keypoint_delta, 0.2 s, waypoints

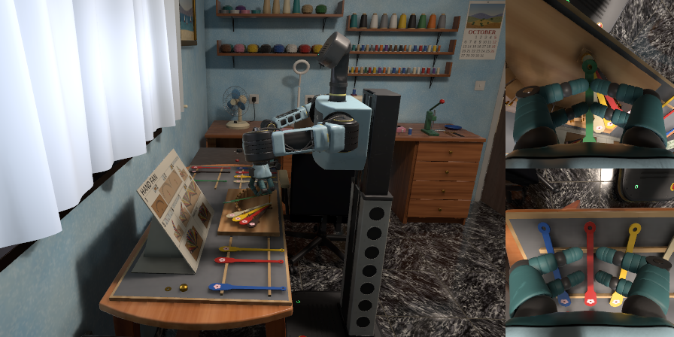R 83 618 1799, 0 100 0, -3 0 -100, 14, tips 19 -15 109, 19 15 109, -19 15 109, -19 -15 109. L 41 576 1330, 7 99 -13, 47 -14 -87, 1, tips 19 8 108, 19 -9 109, -19 -9 109, -19 8 109. Base. Camera 662, 0 32 95, 100 -1 0

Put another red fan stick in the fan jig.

R500500498499500504499500495t500501500i500500500m500499500r500500500 L500500499497501503501500496t500497498i500505497m500505497r500496497 B500500500
